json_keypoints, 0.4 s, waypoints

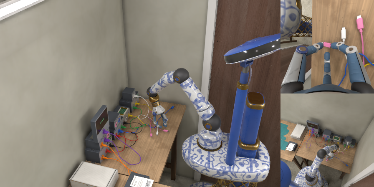R 379 -141 888, -36 31 -88, 74 -47 -48, 25, tips 0 -21 147, 18 10 146, -18 10 147. Base. Camera 140 1453 2189, 20 -82 -54, -98 -21 -4
{"arm": {"points": [422.5, -178.9, 993.8, 362.3, -130.5, 899.2, 395.7, -151.9, 877.8], "thumb": [0.0, -20.7, 147.0], "index": [17.6, 10.1, 146.4], "middle": [-17.9, 10.3, 146.7]}, "base": [0.0, 0.0, 0.000]}

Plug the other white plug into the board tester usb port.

{"arm": {"points": [423.9, -200.3, 997.7, 384.7, -122.3, 912.3, 404.9, -153.5, 886.5], "index": [17.7, 10.1, 146.3], "middle": [-17.9, 9.9, 146.7]}, "base": [0.2, 0.0, 0.000]}
